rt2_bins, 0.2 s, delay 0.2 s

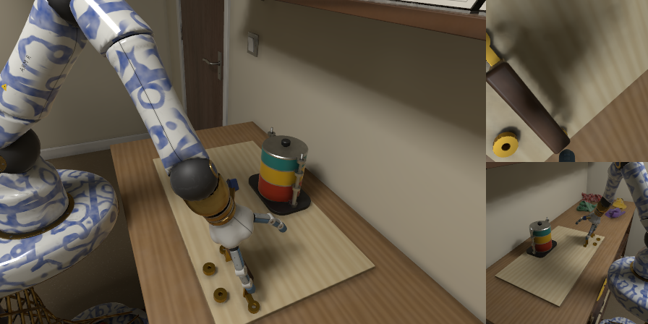R 469 -273 90, 47 0 -88, 43 -87 23, 142, tips 0 -80 147, 69 40 146, -69 40 147. Base. Camera 242 -639 589, 39 74 -54, 90 -44 5

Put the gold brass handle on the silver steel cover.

0 128 128 128 128 128 128 0 128 131 128 126 127 128 130 127 128 128 128 128
